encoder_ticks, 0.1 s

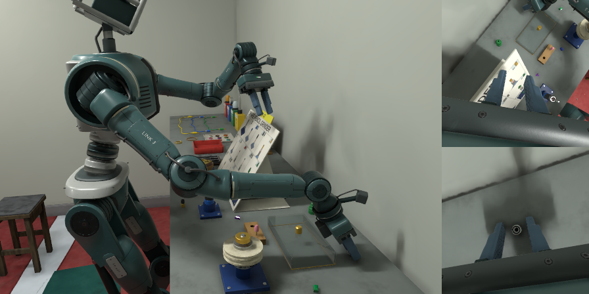R joints 46 27 -29 48 -141 56 0, 665 -373 818, 50 0 -87, 0 -100 0, 36. L joints 73 11 -51 92 -113 97 7, 503 -39 1122, 23 -42 -88, -87 -49 0, 30. Torso joints 441. Base. Camera 294 -1113 1320, 6 96 -28, 100 -7 -3
2567,2359,1723,2591,440,2687,2051,36,2878,2175,1472,3096,763,3149,2127,30,441,0,0,2048

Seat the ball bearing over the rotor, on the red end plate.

2567,2359,1723,2592,440,2687,2051,0,2878,2175,1472,3096,763,3149,2127,30,441,0,0,2048
